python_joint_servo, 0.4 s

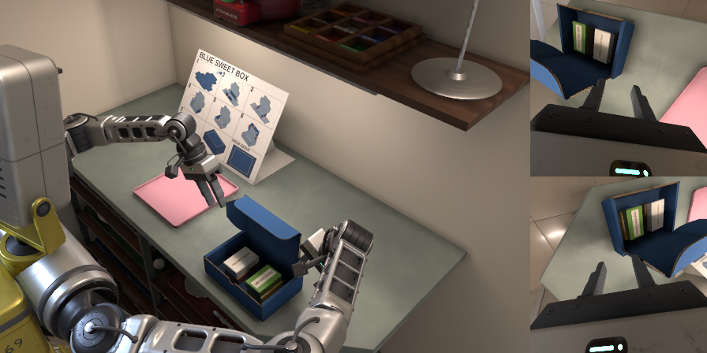R joints 112 62 -114 91 -55 70 21, 478 -269 147, 7 47 -88, -1 88 47, 46. L joints 81 36 -73 97 -85 76 61, 476 51 146, 8 -47 -88, -1 88 -47, 46. Torso joints 328. Base. Camera -79 -704 983, 54 56 -63, 72 -69 0
right.servo_j([1.951, 1.083, -1.995, 1.589, -0.969, 1.216, 0.370])
right.gripper.move(0.046)
left.servo_j([1.422, 0.627, -1.280, 1.693, -1.488, 1.325, 1.064])
left.gripper.move(0.046)
torso.move(0.328)
base.move(0.000, 0.000, 0.000)

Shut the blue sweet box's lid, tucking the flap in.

right.servo_j([1.931, 1.054, -1.960, 1.657, -1.002, 1.185, 0.286])
left.servo_j([1.429, 0.551, -1.292, 1.691, -1.522, 1.314, 0.951])
